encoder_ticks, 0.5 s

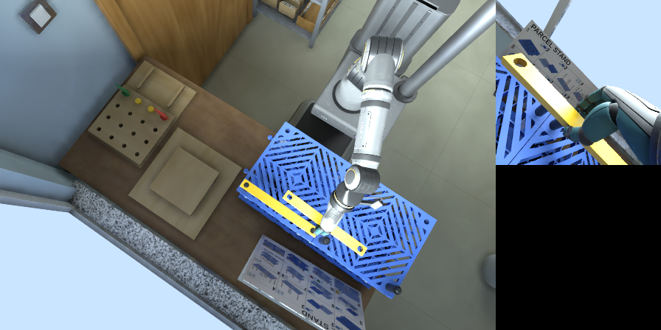R joints 13 16 36 89 -30 45 35, 555 127 334, 0 0 -100, 100 -2 0, 22, tips 13 22 104, 17 57 105, 3 57 104. Torso joints 573. Base. Camera 707 -32 1264, -18 -13 -98, -56 83 -1
2199,2234,2455,3065,1704,2559,2444,22,13,22,104,17,57,105,3,57,104,573,0,0,2048

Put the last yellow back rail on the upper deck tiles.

1903,2471,2407,2732,1531,2738,2607,7,14,43,97,17,44,101,3,50,102,573,0,0,2048
